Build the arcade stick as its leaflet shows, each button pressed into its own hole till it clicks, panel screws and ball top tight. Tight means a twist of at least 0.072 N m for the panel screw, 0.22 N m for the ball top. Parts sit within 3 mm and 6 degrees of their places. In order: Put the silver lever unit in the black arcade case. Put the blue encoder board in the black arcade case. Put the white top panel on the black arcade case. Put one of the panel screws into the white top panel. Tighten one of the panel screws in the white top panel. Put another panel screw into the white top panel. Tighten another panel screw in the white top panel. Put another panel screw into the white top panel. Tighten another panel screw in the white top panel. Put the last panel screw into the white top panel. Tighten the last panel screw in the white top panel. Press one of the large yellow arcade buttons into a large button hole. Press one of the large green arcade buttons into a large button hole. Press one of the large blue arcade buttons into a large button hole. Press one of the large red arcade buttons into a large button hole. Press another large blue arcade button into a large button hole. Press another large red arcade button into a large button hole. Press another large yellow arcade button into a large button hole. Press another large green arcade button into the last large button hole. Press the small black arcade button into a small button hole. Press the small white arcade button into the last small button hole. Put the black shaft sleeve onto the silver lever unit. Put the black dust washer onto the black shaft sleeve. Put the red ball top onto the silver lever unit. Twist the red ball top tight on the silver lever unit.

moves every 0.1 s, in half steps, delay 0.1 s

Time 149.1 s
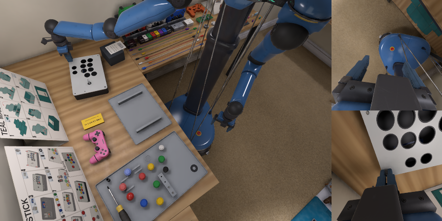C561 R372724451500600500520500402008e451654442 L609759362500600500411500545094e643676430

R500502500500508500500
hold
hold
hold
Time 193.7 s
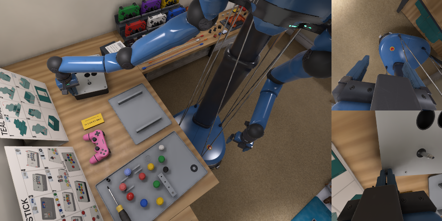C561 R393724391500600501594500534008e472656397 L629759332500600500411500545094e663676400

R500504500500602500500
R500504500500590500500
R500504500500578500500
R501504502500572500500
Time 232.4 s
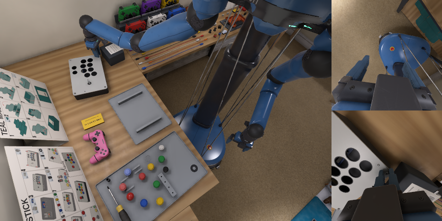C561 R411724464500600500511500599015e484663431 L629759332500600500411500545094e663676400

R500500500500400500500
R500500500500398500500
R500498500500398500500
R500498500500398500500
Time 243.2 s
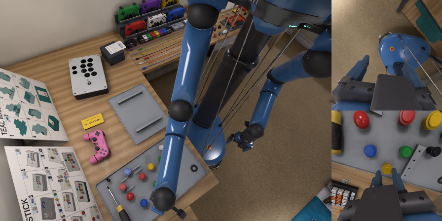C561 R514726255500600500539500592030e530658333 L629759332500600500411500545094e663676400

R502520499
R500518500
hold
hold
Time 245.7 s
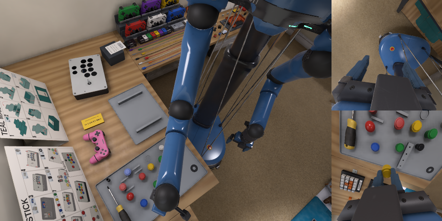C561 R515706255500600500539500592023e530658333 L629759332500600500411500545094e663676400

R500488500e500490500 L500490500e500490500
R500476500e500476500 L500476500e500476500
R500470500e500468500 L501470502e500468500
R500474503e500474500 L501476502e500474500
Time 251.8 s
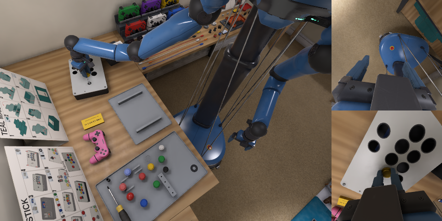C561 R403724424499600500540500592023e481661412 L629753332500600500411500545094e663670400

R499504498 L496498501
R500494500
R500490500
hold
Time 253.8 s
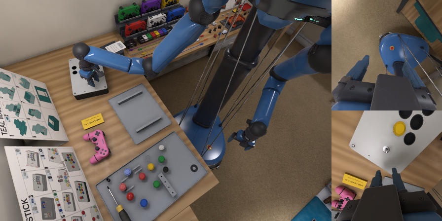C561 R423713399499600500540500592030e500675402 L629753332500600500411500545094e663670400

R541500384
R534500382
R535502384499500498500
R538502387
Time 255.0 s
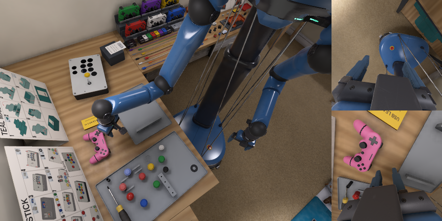C561 R457713328500600501540500592030e515678378 L629753332500600500411500545094e663670400

R589500419
R591498425
R597498431
R600500436499498498500
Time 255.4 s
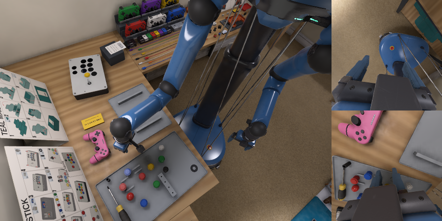C561 R477713310500600500540500592030e522678372 L629753332500600500411500545094e663670400

R603500442
R606500449
R609504468
R601512493
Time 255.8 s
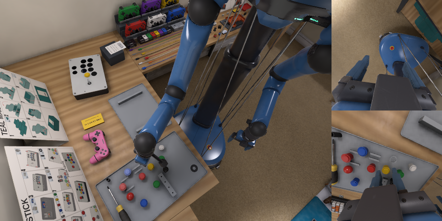C561 R500713297500600500539500592030e529678368 L629753332500600500411500545094e663670400

R569530526
R534548550
R512550539
R502542514
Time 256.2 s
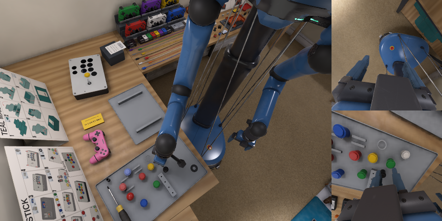C561 R516720301500600500539500592030e536682375 L629753332500600500411500545094e663670400

R498524501
hold
hold
hold
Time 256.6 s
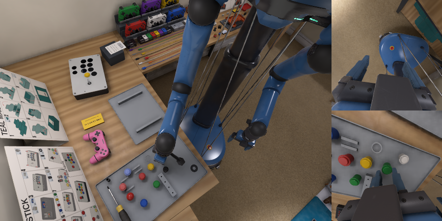C561 R516725303500600500539500592030e537683378 L629753332500600500411500545094e663670400

hold
R500500500
R500506500
R502514499
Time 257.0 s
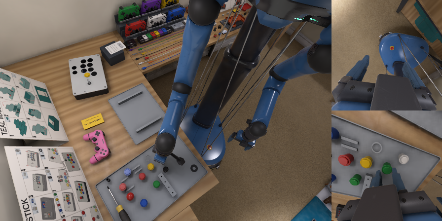C561 R516725303500600500539500592030e537683378 L629753332500600500411500545094e663670400

R501518502501500502500
R501520502
R500516500
hold
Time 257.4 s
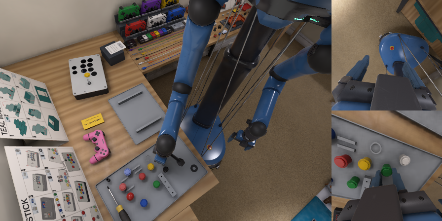C561 R516729303500600501539500592030e537683379 L629753332500600500411500545094e663670400

hold
R500500500500500500485
hold
hold
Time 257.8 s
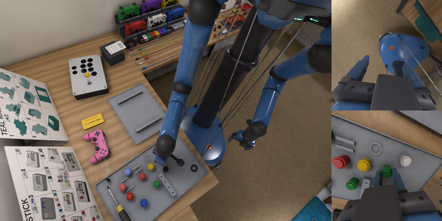C561 R516730303500600500539500592028e537683379 L629753332500600500411500545094e663670400

hold
R500498500
R500488500
R500474500
R499452498
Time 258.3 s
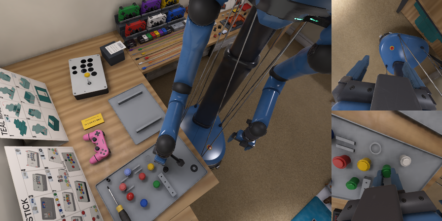C561 R516729303500600500539500592024e537683379 L629753332500600500411500545094e663670400

R498434491
R489434459500500500500
R479444426
R475450414
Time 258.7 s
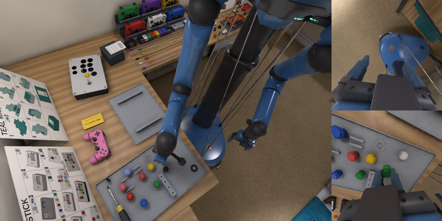C561 R515717299499600500539500592024e536681373 L629753332500600500411500545094e663670400

R476456418
R484468440
R490480464
R497488484
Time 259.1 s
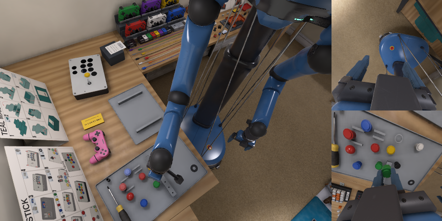C561 R510708282500600501539499592024e531672356 L629753331500600500411500545094e663670400

hold
R500500500
hold
hold
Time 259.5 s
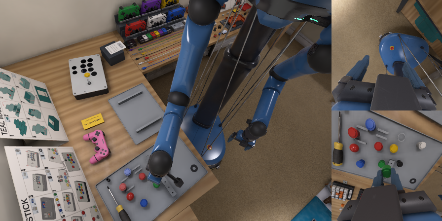C561 R510706280500600500539500592024e530671354 L629753332500600500411500545094e663670400

hold
R482498507
R460498515
R431500527
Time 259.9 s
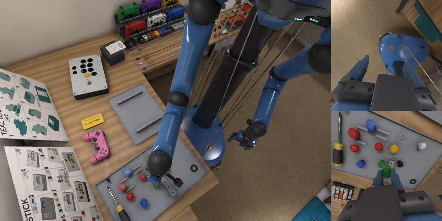C561 R508706281499600500539500592024e530671354 L629753332500600500411500545094e663670400

R404500539
R392500549
R392500555500498500500
R395500562
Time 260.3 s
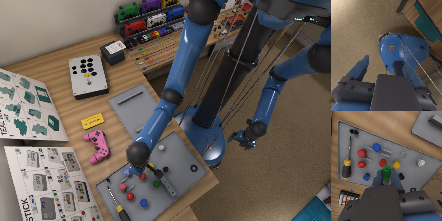C561 R489706288500600500539500592024e522671357 L629753332500600500411500545094e663670400

R398498568
R402498573
R404500576
R408500580
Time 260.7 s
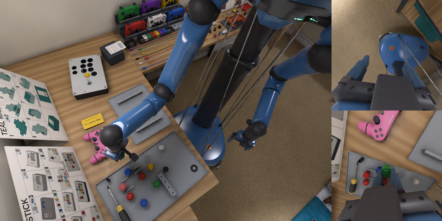C561 R466706303500600500538500592024e513671363 L629753332500600500411500545094e663670400

R413500586
R420500591
R423498594
R428498598
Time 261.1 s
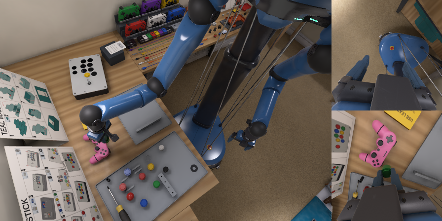C561 R447706322500600500538500592024e505671371 L629753332500600500411500545094e663670400

R433500601
R440500606500498500500
R443498609
R451498612
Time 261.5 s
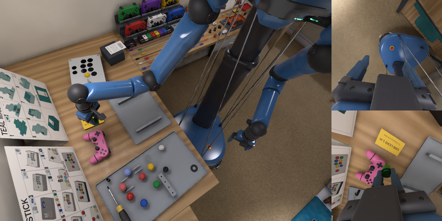C561 R432706345500600499537500593024e499671380 L629753332500600500411500545094e663670400

R458500614501500502500
R465500616
R469500618
R474500618
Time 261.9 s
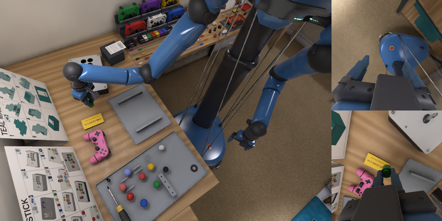C561 R422706370500600499537501593024e496671390 L629753332500600500411500545094e663670400

R479498620
R479498620
R474500618
R458500611501498502500
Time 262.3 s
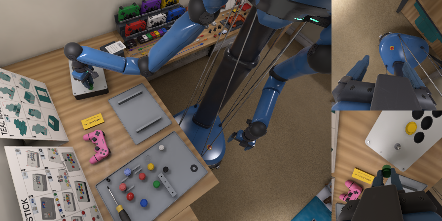C561 R416706397500600499537501593024e493671401 L629753332500600500411500545094e663670400

R443500606
R433500601
R433504594
R447522571
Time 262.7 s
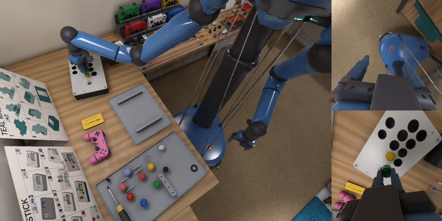C561 R405707421500600499536501593024e483662411 L629753332500600500411500545094e663670400

R467540544
R484544521
R494538505
R497522497
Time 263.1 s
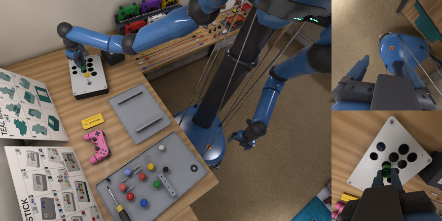C561 R397714432500600499536501593024e475654417 L629753332500600500411500545094e663670400

R499506496500500500500
hold
hold
R500506500
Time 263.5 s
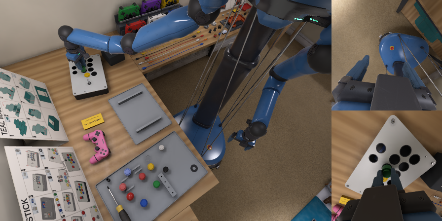C561 R396717432499600500536500593024e475653417 L629753332500600500411500545094e663670400

R500512500502500499500
R500520500
R500526500
R502528499
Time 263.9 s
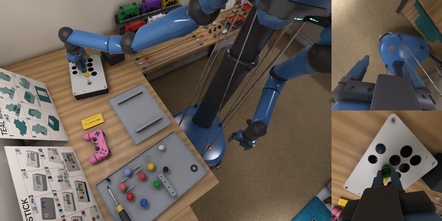C561 R396720432500600500536500593024e474652417 L629753332500600500411500545094e663670400

R500524500
R500518500
R500518500
R500520500
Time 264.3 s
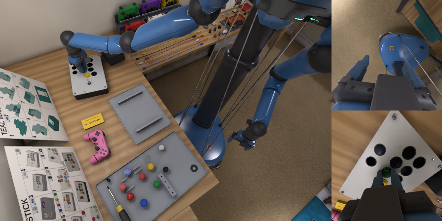C561 R396724432500600500536500593024e473651417 L629753332500600500411500545094e663670400

R500518500
R500506500
R500494500
R500490500
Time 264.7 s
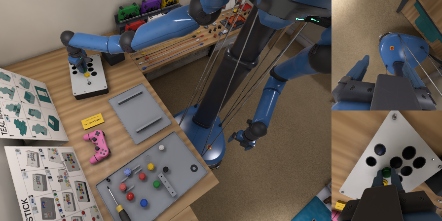C561 R396724432500600500536500593024e474651417 L629753332500600500411500545094e663670400

hold
hold
R500490500500500500510
R500490500500500500506
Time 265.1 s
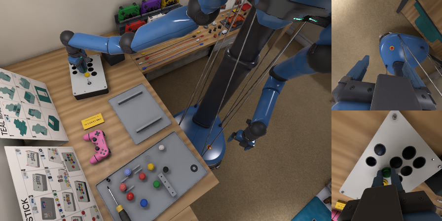C561 R396724432500600500536500593024e474652417 L629753332500600500411500545094e663670400

hold
hold
R503498500
R500486500
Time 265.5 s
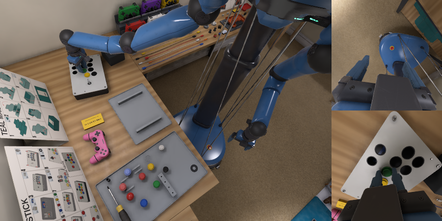C561 R396722432500600500536500593030e474652417 L629753332500600500411500545094e663670400

R502470496
R517460470
R533462440500502500500
R548476415500504500500
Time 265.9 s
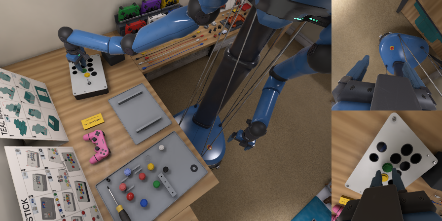C561 R398716429500600500536500593030e476655415 L629753332500600500411500545094e663670400

R557492397500504500500
R559502390499504498500
R559502390499504498500
R560502392499504498500
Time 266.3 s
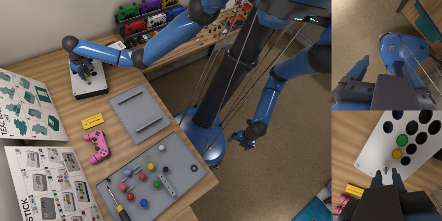C561 R409713408499600500539500592030e488667405 L629753332500600500411500545094e663670400

R562502390499504498500
R560502389499504498500
R560502389500504500500
R560500392500504500500
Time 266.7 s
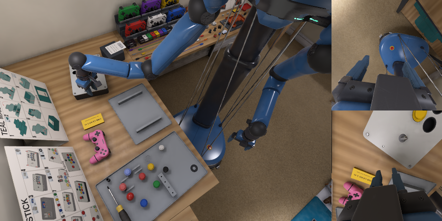C561 R422713384500600500542500591030e499674396 L629753332500600500411500545094e663670400

R560500392499504498500
R559502390499506498500
R557502391
R559500393499504498500
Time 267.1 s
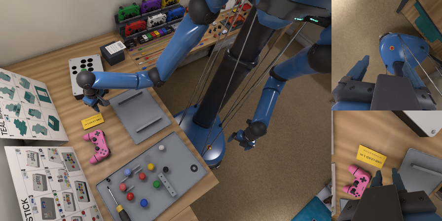C561 R435713360499600500545500589030e507677388 L629753332500600500411500545094e663670400

R560500392499504498500
R559500390499504498500
R557500391499504498500
R557500391500504500500
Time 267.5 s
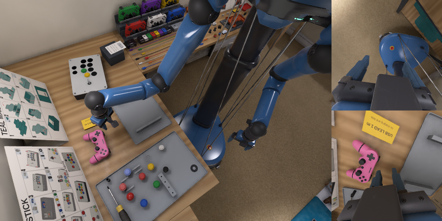C561 R448713336500600500548500588030e511677380 L629753332500600500411500545094e663670400

R557498391500504500500
R559500393497504500500
R557500391497504500500
R559500393499504498500
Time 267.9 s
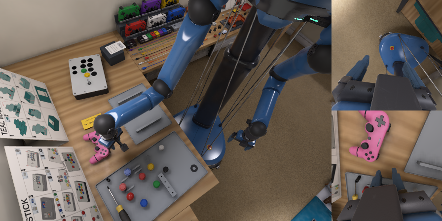C561 R461713312500600500551500586030e513674369 L629753332500600500411500545094e663670400

R556504395500504500500
R545528417500504500500
R530550443
R515554471
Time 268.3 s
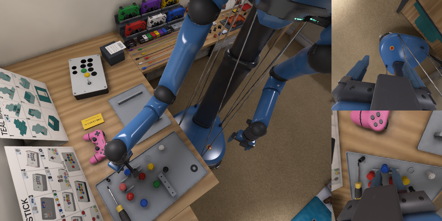C561 R473716290500600501554499584030e515668357 L629753332500600500411500545094e663670400

R504544492497500500500
R498526501
hold
hold
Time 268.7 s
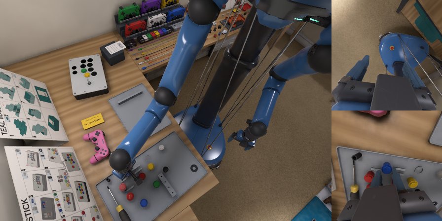C561 R475726287500600501554499584030e516667355 L629753332500600500411500545094e663670400

hold
R500508500
R500518500498502501500
R501520502
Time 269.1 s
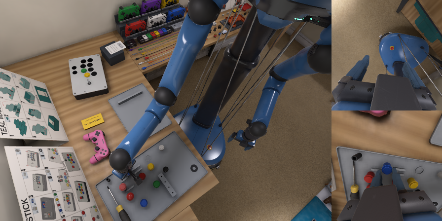C561 R475726286500600500554500584030e516667355 L629753332500600500411500545094e663670400

R501518502
R500510500
hold
R500500500
